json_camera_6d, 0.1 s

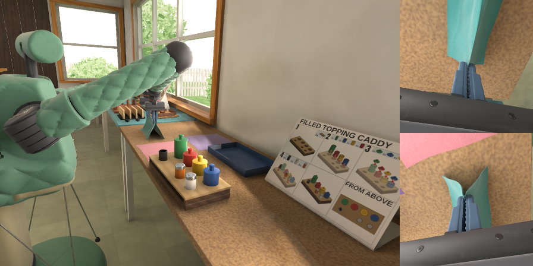R -273 -69 1379, -4 96 29, -92 8 -39, 2. L -352 -125 1554, -5 96 29, -92 7 -39, 2. Base. Camera 1235, 5 -96 -29
{"right": {"position": [-0.273, -0.069, 1.379], "rotation": [0.399, 0.280, -0.873, -0.916, 0.077, -0.394], "gripper": 0.002}, "left": {"position": [-0.352, -0.125, 1.554], "rotation": [0.395, 0.282, -0.874, -0.917, 0.069, -0.392], "gripper": 0.002}, "base": [0.000, 0.000, 0.000]}

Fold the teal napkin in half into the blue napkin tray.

{"right": {"position": [-0.273, -0.076, 1.377], "rotation": [0.400, 0.279, -0.873, -0.916, 0.077, -0.395], "gripper": 0.003}, "left": {"position": [-0.352, -0.133, 1.552], "rotation": [0.395, 0.282, -0.874, -0.917, 0.068, -0.393], "gripper": 0.001}, "base": [0.000, 0.000, 0.000]}
